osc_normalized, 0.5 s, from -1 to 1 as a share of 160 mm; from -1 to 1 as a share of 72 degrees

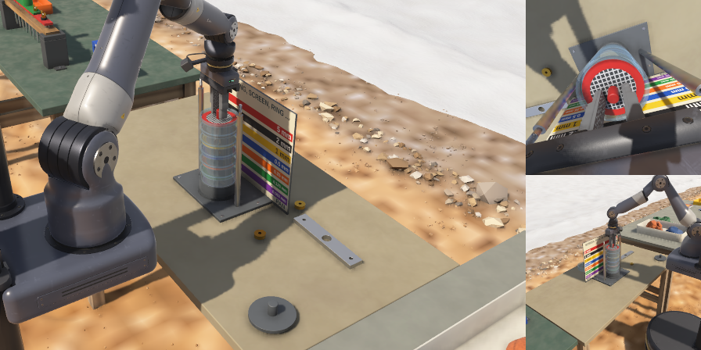R 522 256 252, 1 1 -100, -1 100 1, 27. Base. Camera -264 -970 975, 52 67 -53, 81 -58 5

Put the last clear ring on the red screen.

[-0.051, 0.001, 0.441, -0.002, 0.002, 0.000, -0.38, 0.000, 0.000, 0.000]
